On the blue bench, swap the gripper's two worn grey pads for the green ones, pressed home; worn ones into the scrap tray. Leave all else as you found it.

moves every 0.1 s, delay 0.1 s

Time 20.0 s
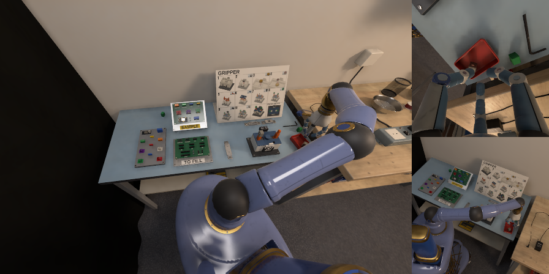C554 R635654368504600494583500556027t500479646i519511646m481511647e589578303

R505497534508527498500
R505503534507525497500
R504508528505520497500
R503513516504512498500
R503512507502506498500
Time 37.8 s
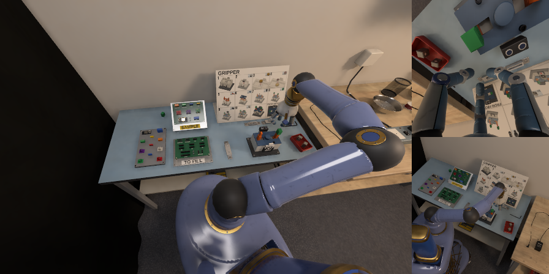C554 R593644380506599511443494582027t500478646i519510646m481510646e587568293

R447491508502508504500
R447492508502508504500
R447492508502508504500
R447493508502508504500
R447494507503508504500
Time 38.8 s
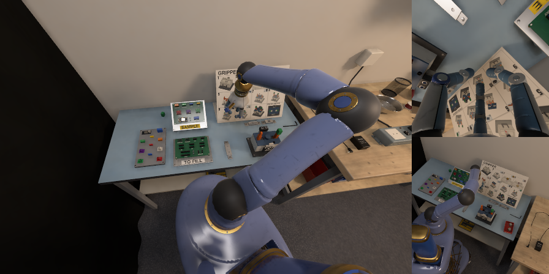C554 R534636389500598519471481594027t500478646i519510646m481510646e569553306

R446496507504509503500
R447497507504509503500
R447498507504508503500
R447499508504508502500
R447500508504508502500
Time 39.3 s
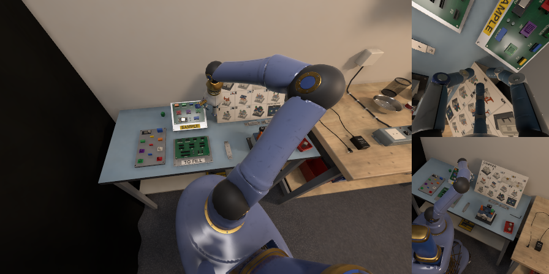C554 R505634394499596526488474596027t500478646i519510646m481510646e553547317

R447500508504507502500
R447501508504507502500
R447503509504508502500
R447504509504507502500
R447506509504507502500
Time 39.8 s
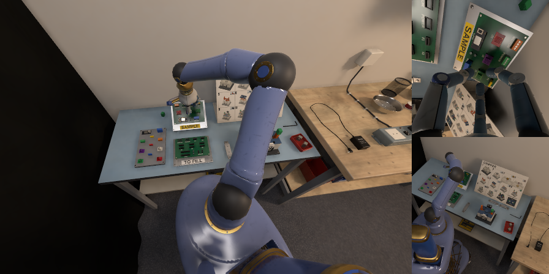C554 R476635399501595532504468595027t500478646i519510646m481510646e534548329

R448508510504507502500
R449510512504506501500
R450513512504506501500e464528526
R451518514504506501500e466537529
R455523517504505501500e466541526
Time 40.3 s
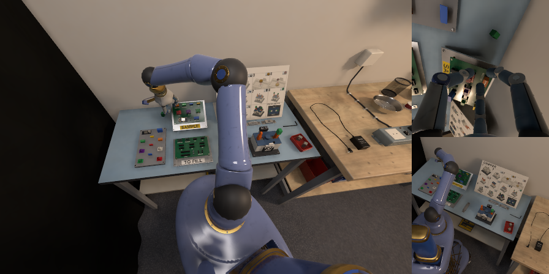C554 R448640405504593537516463591027t500478646i519510646m481510646e513559343

R464529518504504501500e470543522
R474533518504504501500e474539516
R487530516503503501500
R496522512
R501511507
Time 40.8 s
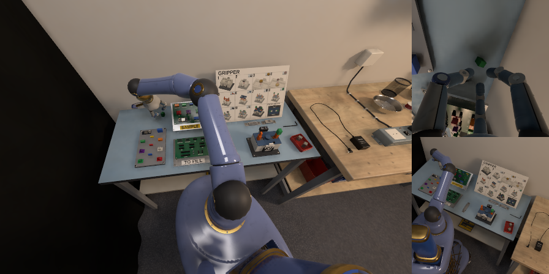C554 R430655414506591541525459588027t500478646i519510646m481510646e497579353

R502504502501500500500
hold
hold
hold
R500499501
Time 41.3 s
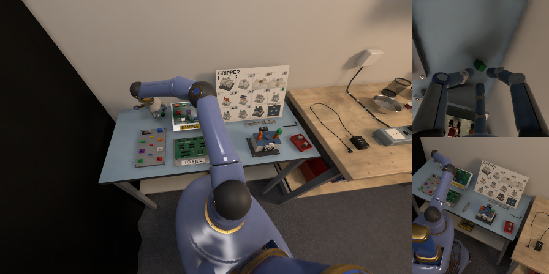C554 R431658416507590542525458587027t500478646i519510646m481510646e497581354

R500503503t500497500i503502500m497502500
R500510506
R500515508500501501500
R500515509
R500514507
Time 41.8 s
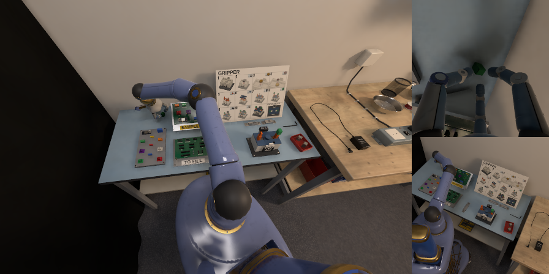C554 R431663419506591542526458587033t500476646i521512646m478512646e496584355

R501513506
R501510504
hold
hold
hold
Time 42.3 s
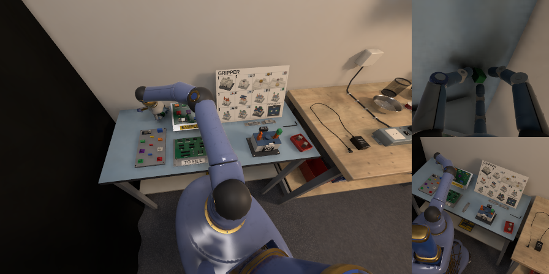C554 R431668421506591542526458587034t500475646i521512646m478512646e495588356

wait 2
R500501500t500502500i498499500m502499500
R500503500t500504500i496498500m504498500
hold
Rt500504500i496498500m504498500
Rt500504500i496498500m504498500
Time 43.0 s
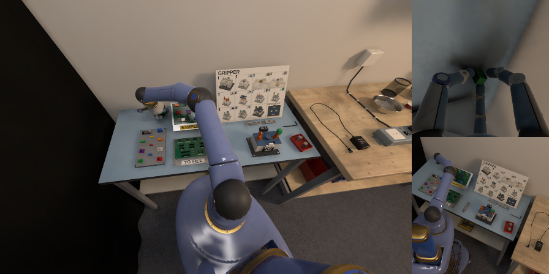C554 R431669421506591542526458587026t500479646i518511646m481511646e495589356

Ri496498500m504498500
Rt500504500i496498500m504498500
Rt500504500i496497500m500500501
Rt500501500i497498499m503499499
R500499499t500503498i494496496m508496496
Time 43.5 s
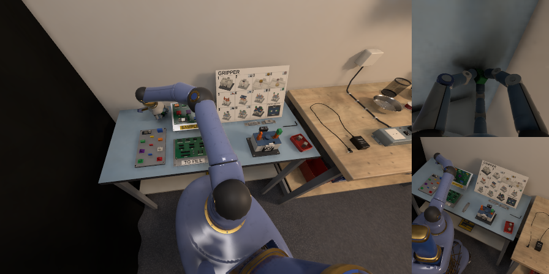C554 R431669421506591542526458587019t500484647i515508647m484509647e495589356

R500492497t500506496i490495494m512493493
R500484495t500506497i491496495m510494495
R500480493i492497496
R499479492m509496496
R500475488499499500500i491498496
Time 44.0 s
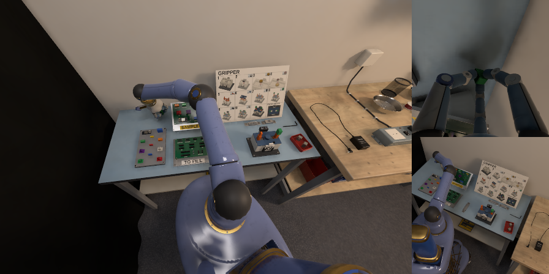C554 R431662419506590542526458587016t500484646i514507646m485508646e496585355

R505471482
R515467475499498500500t500506497i491497496m510495495
R524467471498497500500i490497495m511495494
R533470471497497499500
R539474472497497499500
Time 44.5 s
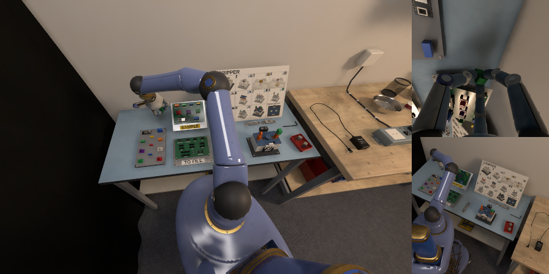C554 R436647408504591542523459588016t500485645i513507646m485508646e506571350

R543478474497497500500m511495495
R547481475497497500500
R548483477497497499500
R548485478497496499500
R550487480496496500500
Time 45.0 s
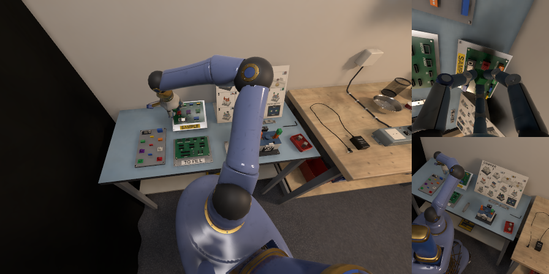C554 R461634393501592539517461591016t500485645i513507646m485508646e529554337

R551488481496496500500
R551489481496496499500
R551490482497496499500e544499467
R552491483497496499500e546506469
R553492483496496499500e546511468
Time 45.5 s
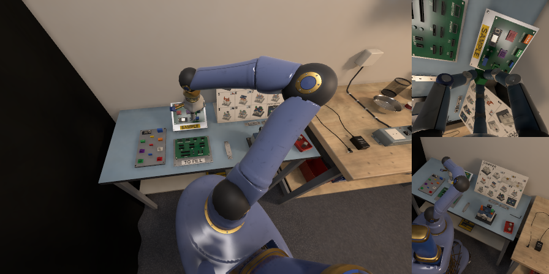C554 R486628383499594535510465593016t500485645i513507646m485508646e553548318

R552493484496496500500e543514467
R552493485497496500500e541518466
R553494485497495499500e538520465
R553495485497495499500e534522465
R553495486497496499500e530523465
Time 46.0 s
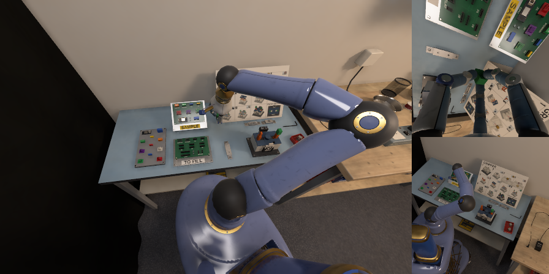C554 R517624372496595530500470595016t500485645i513507646m485508646e576557299

R553496487498497499500e525523465
R553497487498497499500e521523466
R554498487498497499500e518523467
R554499488498497499500e514522469
R553501488498497499500e511521472
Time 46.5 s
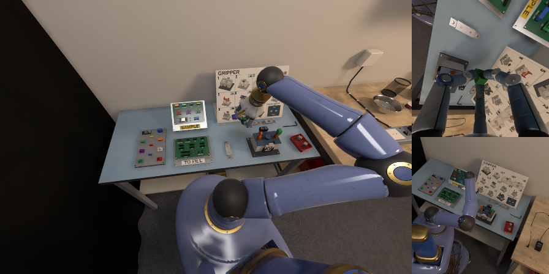C554 R545623364494596527494473596016t500485645i513507646m485508646e589570279

R548503489498498499500i490498496m512495494e508518477
R541505492498498499500
R526509495e500503487
R513511498e496494490
R504508499e496493495
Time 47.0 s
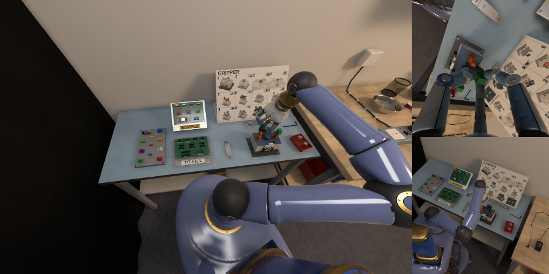C554 R566626359494597524490475596016t500485645i513508646m485508646e592578267

Re498497498
hold
hold
hold
hold
R501506498508501500500e499505481
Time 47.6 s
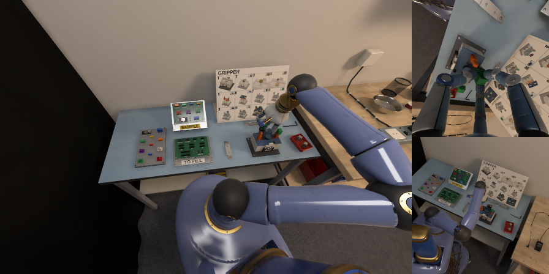C554 R566627359494597524490475596016t500485645i513508646m485508646e591576266

R501513497515501500500e495505464
R500513496512501500500e495503472
R499512499m513495494e499504488
R500511501501500500500
R500509500
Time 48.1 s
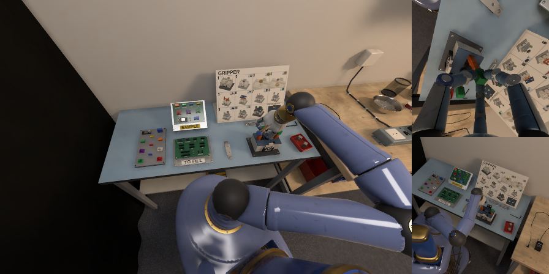C554 R566633359496592538491461592016t500485645i513508646m485508646e590578256

R500507499t500505498
R500507500
hold
R500501500
hold
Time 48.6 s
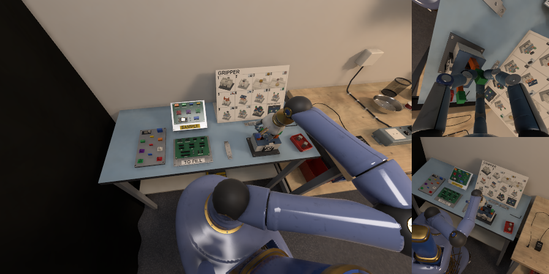C554 R566636359496592539491461592016t500485645i513508646m485508646e590579256

hold
R500504500t499511494i481493490m520491488
R499508500t499520488i472487480m530485478e498495500
R499508500t499522486i469485476m533483474e496491499
R500508500t499521487e496492499
R501507500t499520488e498496500
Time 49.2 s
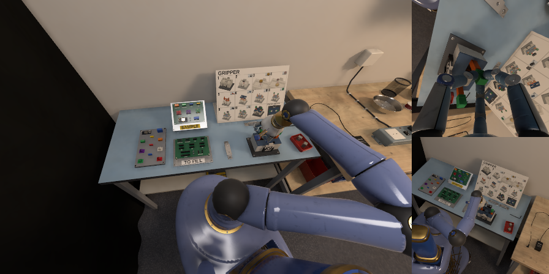C554 R566639359496592539491461592013t500487644i512507645m486508645e590577256

R501507500
R500507500t499519488
R500509500
R500509501
R500509501t500519489i471482477m530482477
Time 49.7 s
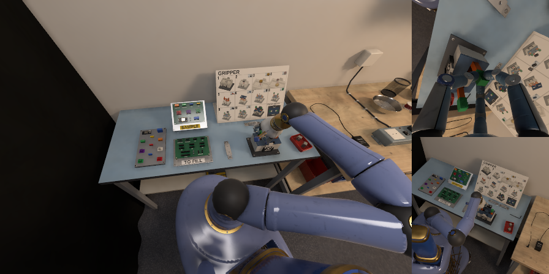C554 R567642359496592539491461591012t500489643i512508645m486508645e589576256

hold
hold
hold
R500503502
R500499502
R499498502
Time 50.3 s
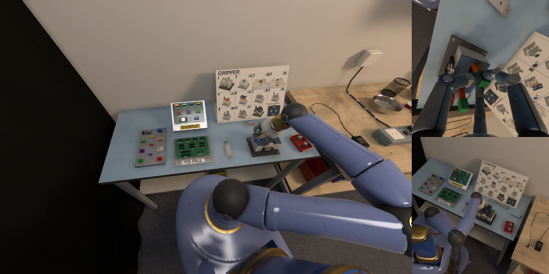C554 R567642358496592539491461592010t500491642i512506645m486506645e589576256

R499498502
R500498501
hold
hold
R500500500t500514491i477488484m524488484
R500502500t500505498i492496496m509496496
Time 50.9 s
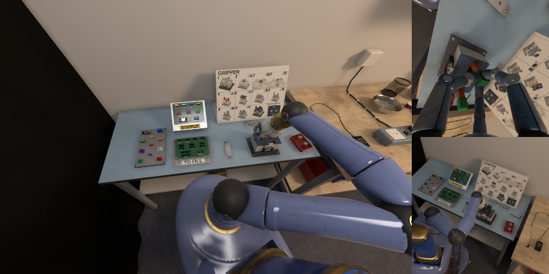C554 R566641359496592538491462592010t500490643i512506645m486506645e589576256

Rt500499500i501500500m499500500
R500500501t500499500i501500500m499500500
R500492501t500498500i501500500m499500500
R501483501t500498500i501501499m499501499
R506476500498500500500t500494501i505504500m496504500e498496501
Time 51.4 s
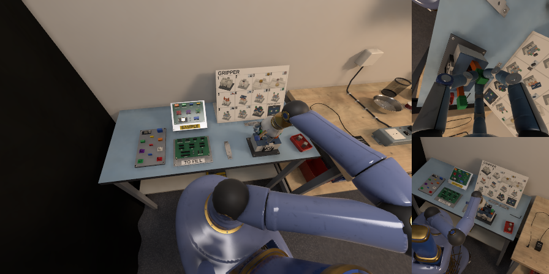C554 R567639359496592539491461592016t500487643i515506646m483506646e589575256

R515473500496500499500t500484502i511508500m490507500e499496504
R530474502493500499500i510507501m491507501
R542476502490500499500t500490502i507505501
R548481502488500498500m497503501
R551484502488500498500t500498501e502495526
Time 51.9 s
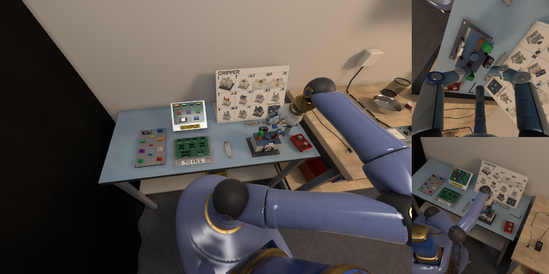C554 R581626358496596527490473596043t500470646i525514646m474514646e588572259

R552486502488500497500e503497530
R553489501487500497500i501501500e502497533
R551491501488501497500e501498534
R547492502490501497500
R537494501493500497500
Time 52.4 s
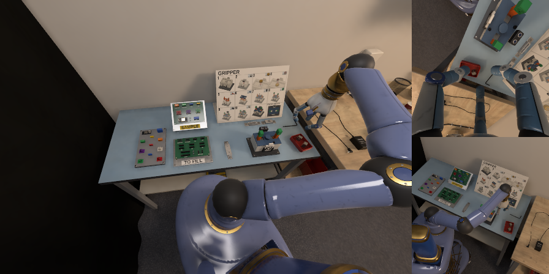C554 R609619358498600506490494599046t500469647i527515646m473515647e590571275

R525497500496500498500
R513499500
hold
hold
R500500500
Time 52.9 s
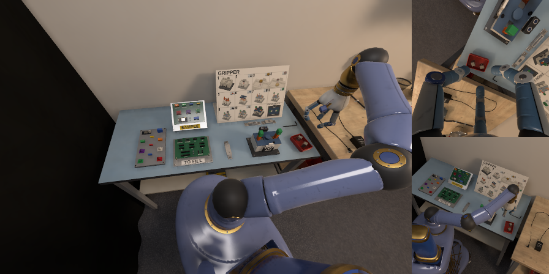C554 R618618358499600501490499599046t500469647i527515646m473515647e590572283

hold
hold
hold
hold
hold
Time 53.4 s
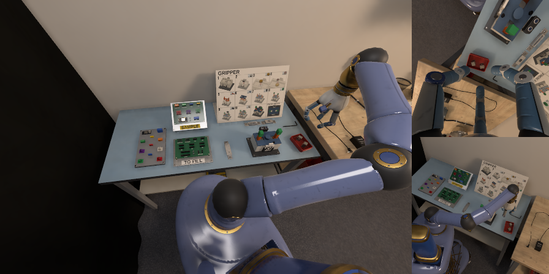C554 R618618358500600501490499599046t500469647i527515646m473515647e590572283

hold
hold
hold
hold
hold
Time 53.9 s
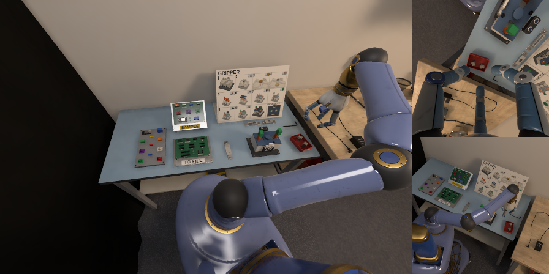C554 R618618358500600501490499599046t500469647i527515646m473515647e590572283

done
